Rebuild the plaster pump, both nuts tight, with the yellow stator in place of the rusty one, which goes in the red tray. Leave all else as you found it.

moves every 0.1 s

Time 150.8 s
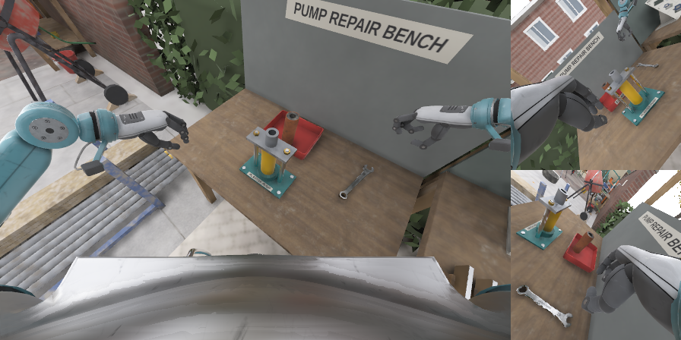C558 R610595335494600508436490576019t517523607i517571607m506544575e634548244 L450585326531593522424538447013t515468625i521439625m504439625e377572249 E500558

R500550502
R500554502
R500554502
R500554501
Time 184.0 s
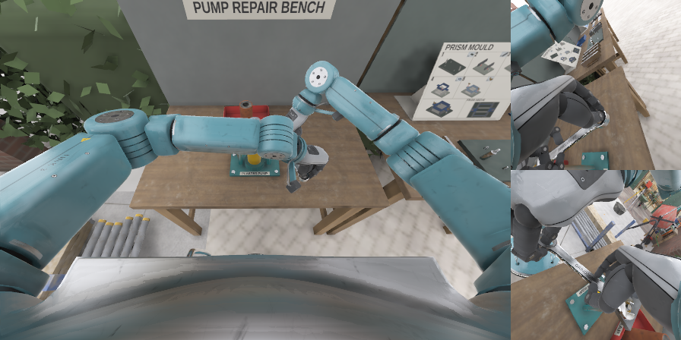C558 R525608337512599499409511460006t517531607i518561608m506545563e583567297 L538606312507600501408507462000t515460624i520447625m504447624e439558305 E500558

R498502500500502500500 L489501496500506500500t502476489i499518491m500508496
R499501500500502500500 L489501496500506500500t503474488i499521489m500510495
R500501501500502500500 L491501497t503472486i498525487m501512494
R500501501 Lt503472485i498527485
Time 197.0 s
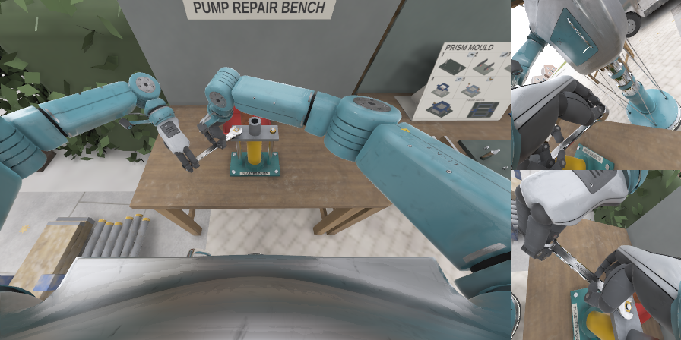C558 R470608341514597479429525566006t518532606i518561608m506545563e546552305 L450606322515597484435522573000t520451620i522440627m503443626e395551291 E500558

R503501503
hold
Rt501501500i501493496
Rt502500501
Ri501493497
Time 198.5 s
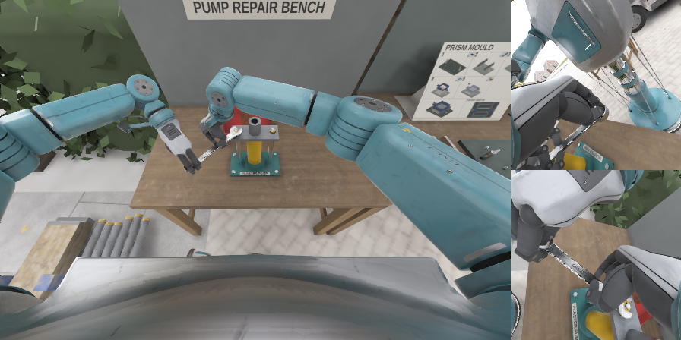C558 R470608341515597480428525565001t518536604i518559608m506545563e546553305 L452607320515598485430521569000t519451621i522440627m503444626e393551289 E500558

hold
Lt498475484i498525489
Lt496481489i498521492m501509495
L499500501500501500500t496482490
R502500500 L499500502t498479488i500524490m501510495
R501500498 L497499500t498475485i499526489m501512494
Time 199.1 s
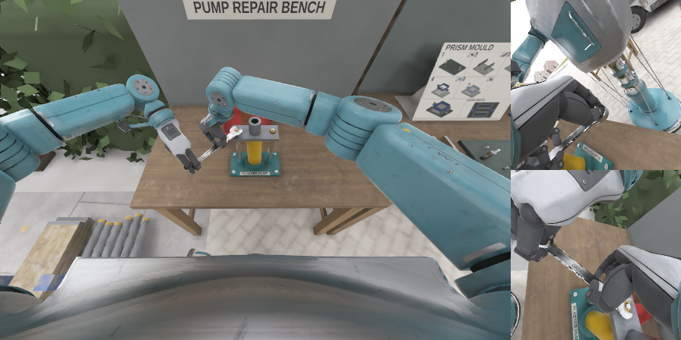C558 R470608341515597480428525565001t518536604i518559608m506545563e546553305 L452607320515598485431521569000t518452621i520440627m503443626e393552289 E500558

R499499495 L496499496t499473483i499527488
R498499494 L496499495
hold
hold
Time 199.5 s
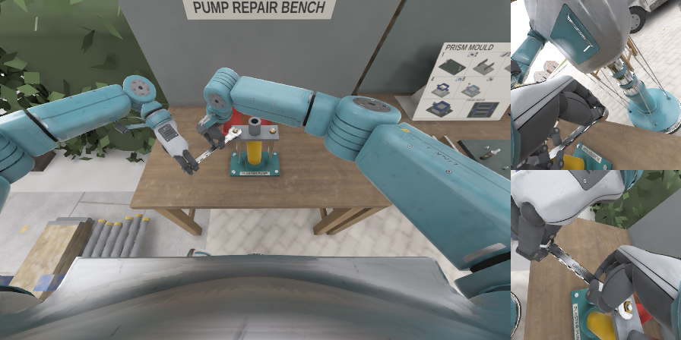C558 R469608340515597480428525565001t518536604i518559608m506545563e546553305 L451606319515598485431521569000t518452621i520440627m502443626e392551288 E500558

hold
hold
R500499495501500501500 L498499496501500501500
R499498490501500502500 L497497491501500502500
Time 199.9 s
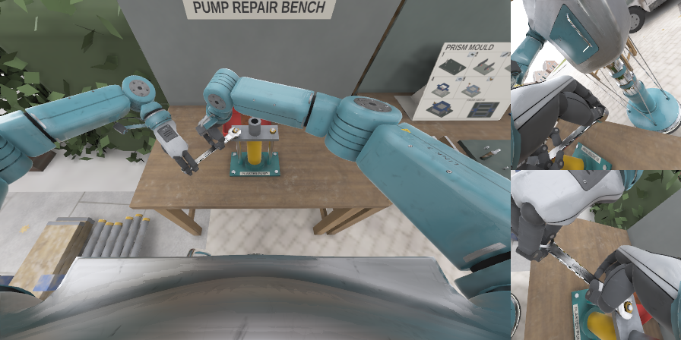C558 R469608339514597480428524565001t518536604i518559608m506545563e546553304 L450606317514598486431520570000t518452621i520440627m502443626e391551288 E500558

R498496486 L496495488501500502500
R498495486501499501500 L497494486500499501500t498474483i499527487
R502496487501494500500t500502500i501492497 L505496484500494500500
R507498489500488500500t500503500 L516498482500488500500e487496487
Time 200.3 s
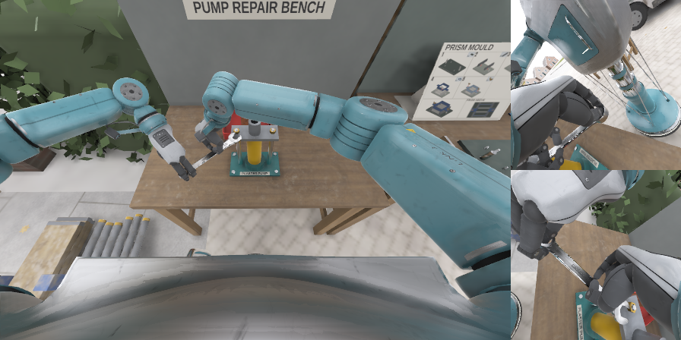C558 R469606334514597482424522561000t518537604i519554606m506545563e549553305 L451605311513598487427518566000t517453621i522442627m502443626e387550284 E500558

R512499491499485500500t500503500 L524499482500485500500i498524489
R514499492500484500500t500503499i501497499 L527498483500484500500
R514500493500484500500t499499502i499501502m500499512 L528499484500484499500t498475485i498522491m502511494
R514500493499484500500t500502502i500499502 L529499486500484499500t498474485i498523490
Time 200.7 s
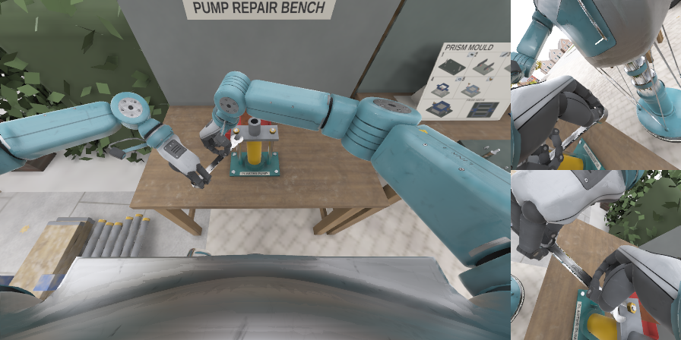C558 R475606331518597486412522542000t518538605i519552607m506543568e555554306 L462604305516598491414518547000t516452621i519441627m503443626e383550279 E500558

R511500496499488500500 L521500491500488499500t499473483i499526488m502512493
R505500498500494500500t500504501 L510500496i498525488
Rt500504500i500499500m500500501 Li494519492m501513493
Rt500502499i500498499m500500499 L500499501500500500500t501475485
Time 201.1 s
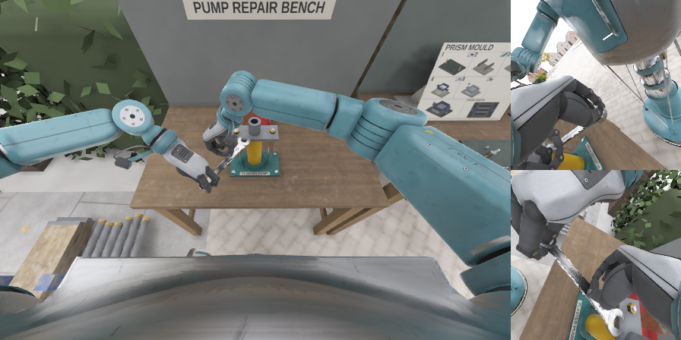C558 R477606330519597487409522534000t518540607i519552608m506544574e558554306 L466604303517598492410519540000t514452621i524442626m502442627e382550278 E500558

Ri500497498m500500497 Lt500481490i496515495m501511495
L500500500t500482491i497515494
Rt500502499m500500497 Lt501482491i497516494
Rm500500497 L500500500t501481490
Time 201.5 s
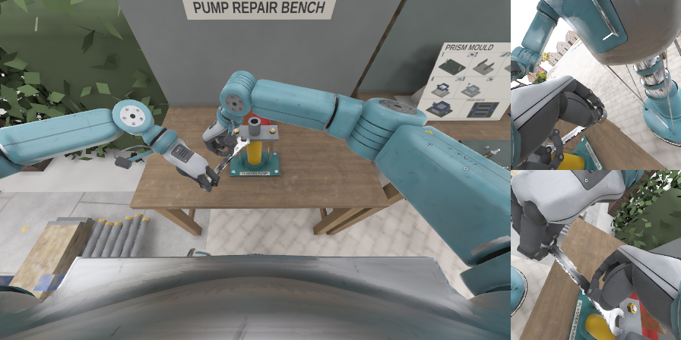C558 R477606330519597487409522534000t518540606i519551608m507544571e558554306 L466604303517598492410519540000t514453621i523442627m502442627e382550278 E500558

Rm500500497
hold
R502498498502503503500t500498500i500502500m500499500
R504497496505505506500t499490501i498513501m500500502
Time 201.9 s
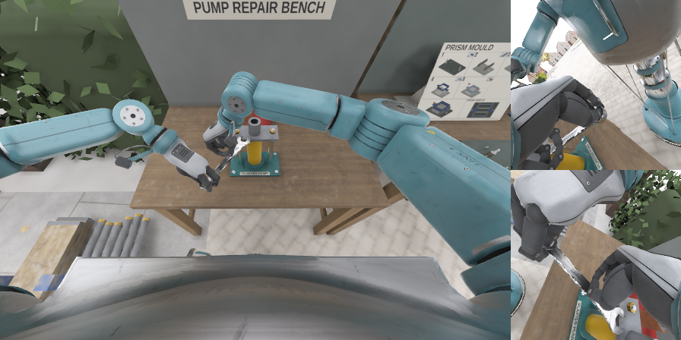C558 R477606329516598489409519537000t518539606i519552608m507543569e559555305 L467604303517598492410519540000t514453621i522442627m502442627e382550278 E500558

R506497494506507507500t499484500i498519500 Lt503481490
R506498494506508508500t500485501i498518500m500500502
R505499494507508509500t500490501i499510499m500500502
R505500494507508508500t500496500m500500504
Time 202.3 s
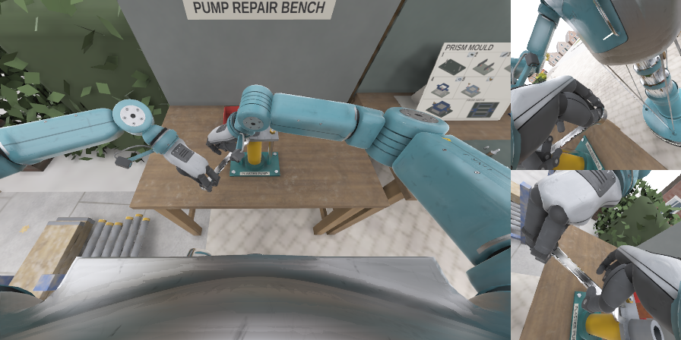C558 R479605327503600498413504548019t517523608i517571608m507544572e569558304 L466604303517598492410519540000t514453621i522442627m502442627e382550278 E500558

R503500495504505505500
R501500498501502502500
hold
Lt504480490i498517494
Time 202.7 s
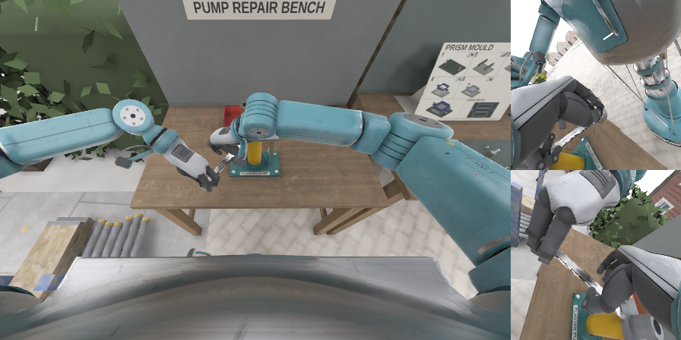C558 R479605326500600500414500551020t517523607i517571607m507544574e572560303 L466604303517598492410519540000t514453621i522442627m502442627e382550278 E500558

R500502500
R500504500
R500506500
R500506500
